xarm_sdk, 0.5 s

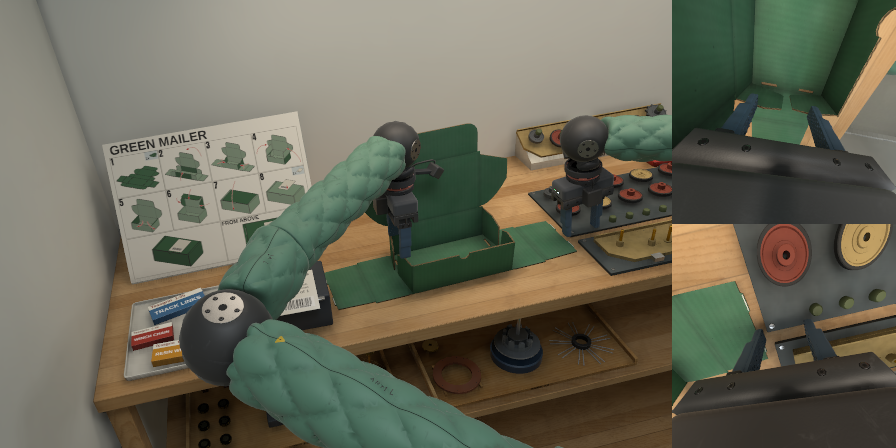R 760 -223 25, -1 -10 -99, -14 -99 10, 54. L 828 170 81, 0 1 -100, -99 17 0, 70. Base. Camera -68 590 777, 80 -26 -55, -37 -92 -10
right.set_servo_cartesian([759.8, -222.7, 25.3, 174.0, -0.1, -7.9])
right.set_gripper_position(419)
left.set_servo_cartesian([827.6, 169.6, 81.4, -179.8, 0.4, -99.8])
left.set_gripper_position(540)
base.move(0.0, 0.0, 0.0)

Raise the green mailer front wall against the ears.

right.set_servo_cartesian([760.7, -220.4, 14.0, 174.0, -0.1, -7.9])
left.set_servo_cartesian([827.2, 169.1, 65.3, -180.9, 0.1, -99.8])
left.set_gripper_position(551)
base.move(-0.1, 0.0, 0.0)
